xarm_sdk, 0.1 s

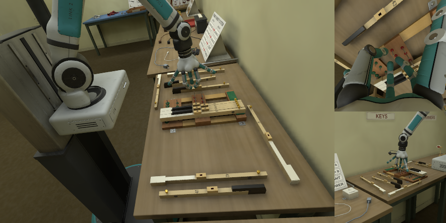R 462 212 98, 11 1 -99, 2 -100 -1, 26, tips 0 -21 147, 113 -37 129, 12 17 146, -12 17 146, -111 -36 131. Base. Camera 426 -535 537, -12 78 -61, 98 1 -17
arm.set_servo_cartesian([462.5, 212.1, 98.4, -179.4, -6.4, 0.9])
arm.set_gripper_position(141)
arm.move_thumb(0.0, -21.3, 146.8)
arm.move_index(112.7, -36.6, 129.4)
arm.move_middle(12.3, 17.0, 146.5)
arm.move_ring(-12.1, 17.1, 146.5)
arm.move_little(-111.3, -36.2, 130.6)
base.move(0.0, 0.0, 0.0)

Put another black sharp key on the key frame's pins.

arm.set_servo_cartesian([459.8, 272.9, 98.4, -179.3, -4.4, 1.8])
arm.set_gripper_position(142)
arm.move_thumb(0.0, -21.0, 146.9)
arm.move_index(112.7, -36.5, 129.5)
arm.move_middle(12.6, 17.6, 146.2)
arm.move_ring(-12.0, 16.8, 146.3)
arm.move_little(-112.9, -36.9, 129.0)
base.move(-0.1, -0.2, 0.0)
